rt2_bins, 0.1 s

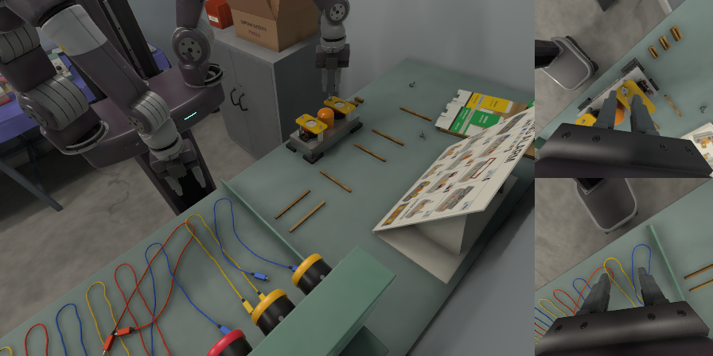R 320 -47 129, 0 1 -100, 34 94 1, 50. L 309 490 149, 0 0 -100, 77 64 0, 27. Base. Camera 812 -111 618, -56 34 -75, 63 76 -13

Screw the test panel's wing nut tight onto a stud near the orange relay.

0 130 107 126 127 129 111 120 128 129 128 128 128 128 183 128 128 128
